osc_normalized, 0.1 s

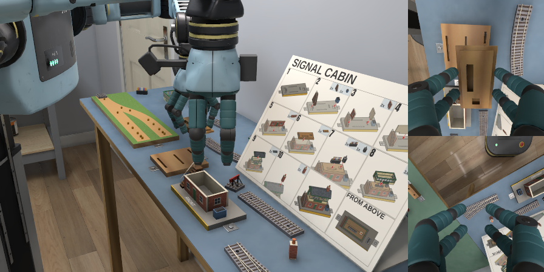R 442 -322 1092, 0 0 -100, 0 100 0, 27, tips 19 -22 131, 19 22 131, -19 22 131, -19 -22 131. L 385 85 975, 0 0 -100, 85 52 0, 51, tips 19 34 131, 19 -33 131, -19 -33 131, -19 34 131. Base. Camera 454 -816 1310, -4 92 -38, 100 5 -1

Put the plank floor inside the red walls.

[0.000, 0.000, 0.000, 0.000, 0.000, 0.000, 0.52, 0.000, 0.000, 0.000, 0.000, 0.000, 0.000, 0.000, 0.000, 0.000, 0.000, 0.000, 0.000, 0.026, -0.118, -0.008, 0.002, -0.001, -0.007, 0.36, 0.000, 0.000, 0.000, 0.000, 0.000, 0.000, 0.000, 0.000, 0.000, 0.000, 0.000, 0.000, 0.000, 0.000, 0.000]
